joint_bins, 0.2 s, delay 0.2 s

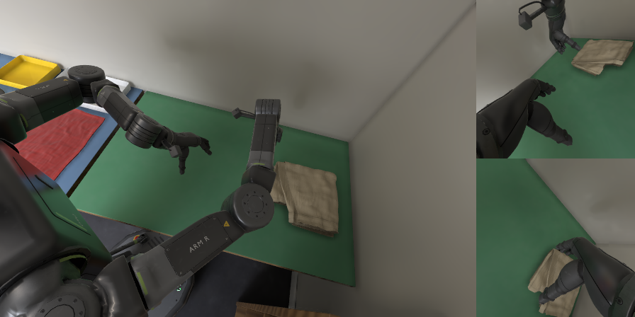R joints 80 13 -74 49 60 -79 6, 631 -148 216, -24 -35 -90, 86 35 -37, 96, tips 15 -12 123, 21 106 124, 4 107 125, -13 107 122, -28 104 102. L joints 71 26 -82 122 37 -87 96, 405 -18 237, 0 -26 -97, -100 1 0, 96, tips 15 12 123, 21 -104 125, 4 -106 126, -13 -107 122, -27 -102 104. Torso joints 378. Base. Camera 165 -341 885, 46 30 -84, 67 -73 11

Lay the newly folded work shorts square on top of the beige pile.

done
